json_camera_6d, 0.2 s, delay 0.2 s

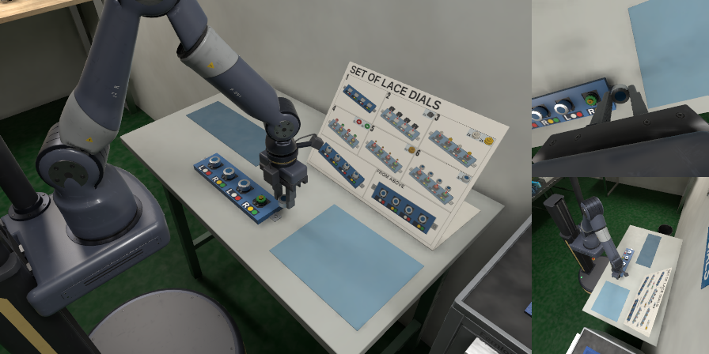R 44 51 915, 7 75 66, 65 47 -60, 32. Base. Camera 710, -6 -75 -65
{"arm": {"position": [0.044, 0.051, 0.915], "rotation": [0.761, -0.467, 0.450, 0.645, 0.473, -0.600], "gripper": 0.032}, "base": [0.000, 0.000, 0.000]}

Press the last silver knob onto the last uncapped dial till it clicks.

{"arm": {"position": [-0.010, 0.028, 0.953], "rotation": [0.761, -0.467, 0.450, 0.645, 0.478, -0.596], "gripper": 0.029}, "base": [0.000, 0.000, 0.000]}
